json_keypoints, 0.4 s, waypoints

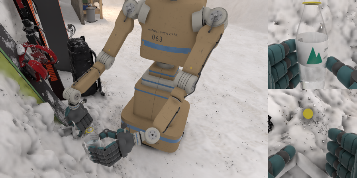R 525 -381 289, -3 -2 -100, -5 100 -2, 68, tips 0 -51 181, 43 43 183, 14 43 183, -14 43 183, -43 43 183. L 697 -110 448, 53 -83 -15, -84 -54 1, 55, tips 0 41 179, 43 -40 183, 14 -40 183, -14 -40 183, -43 -40 183. Camera 1101 227 1112, -77 -32 -55, -41 91 5
{"right": {"points": [528.9, -378.1, 409.4, 527.3, -424.6, 290.4, 523.3, -336.9, 288.6], "thumb": [0.0, -50.9, 180.8], "index": [42.7, 42.6, 183.3], "middle": [14.2, 42.6, 183.3], "ring": [-14.2, 42.6, 183.3], "little": [-42.7, 42.6, 183.3]}, "left": {"points": [632.9, -10.0, 466.3, 665.3, -130.2, 448.8, 728.5, -89.5, 448.0], "thumb": [0.0, 41.1, 179.3], "index": [42.7, -39.8, 183.4], "middle": [14.2, -39.9, 183.4], "ring": [-14.2, -39.8, 183.4], "little": [-42.7, -39.8, 183.4]}}

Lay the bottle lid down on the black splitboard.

{"right": {"points": [614.8, -335.5, 504.8, 622.1, -372.7, 384.2, 611.9, -294.3, 385.3], "thumb": [0.0, -43.0, 179.9], "index": [42.7, 42.5, 183.3], "middle": [14.2, 41.9, 183.3], "ring": [-14.2, 42.5, 183.3], "little": [-42.7, 42.5, 183.3]}, "left": {"points": [633.8, -6.8, 466.4, 672.9, -122.9, 448.8, 723.5, -90.1, 448.2], "thumb": [0.0, 16.6, 173.8], "index": [42.7, -27.4, 181.3], "middle": [14.2, -27.4, 181.3], "ring": [-14.2, -27.4, 181.3], "little": [-42.7, -26.9, 180.0]}}
